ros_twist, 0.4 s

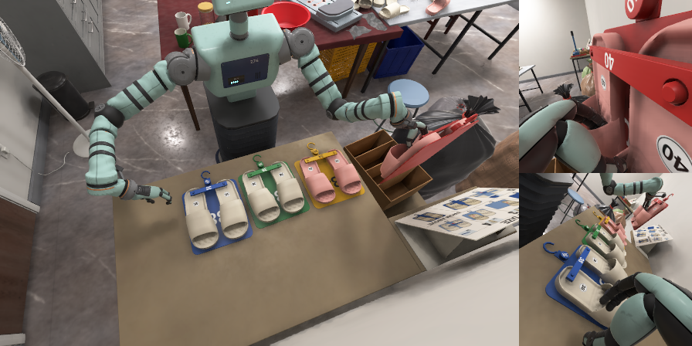R 467 -434 926, 1 1 -100, 25 97 2, 40, tips 12 13 104, 17 66 105, 3 66 106. L 606 463 1037, 59 9 -80, 14 -99 0, 42, tips 12 -14 104, 17 -68 105, 3 -70 105. Base. Camera 906 -213 1715, -48 16 -86, 32 95 0

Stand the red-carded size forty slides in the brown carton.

right_twist: {linear: {x: 0.000, y: 0.000, z: 0.000}, angular: {x: 0.00, y: 0.00, z: 0.00}}
right_gripper: {position: 0.040}
right_thumb: {thumb_x: 0.000, thumb_y: 0.000, thumb_z: 0.000}
right_index: {index_x: 0.000, index_y: 0.000, index_z: 0.000}
right_middle: {middle_x: 0.000, middle_y: 0.000, middle_z: 0.000}
left_twist: {linear: {x: -0.001, y: -0.001, z: 0.001}, angular: {x: 0.00, y: 0.00, z: 0.00}}
left_gripper: {position: 0.027}
left_thumb: {thumb_x: 0.000, thumb_y: 0.000, thumb_z: 0.000}
left_index: {index_x: 0.000, index_y: 0.000, index_z: 0.000}
left_middle: {middle_x: 0.000, middle_y: 0.000, middle_z: 0.000}
cmd_vel: {linear: {x: 0.006, y: 0.044}, angular: {z: 0.000}}
